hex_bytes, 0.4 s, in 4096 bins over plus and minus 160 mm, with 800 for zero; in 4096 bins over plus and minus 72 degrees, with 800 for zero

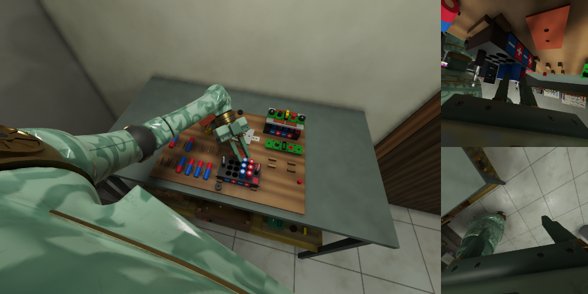R 526 463 -54, 0 100 0, 84 0 -54, 110. L 76 525 331, 42 56 -72, 86 0 50, 22. Base. Head 32 55. Camera 608, 0 82 58, 100 0 0

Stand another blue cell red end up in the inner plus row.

8008008008008008000008AF74B6999108BA911C64800800800800800
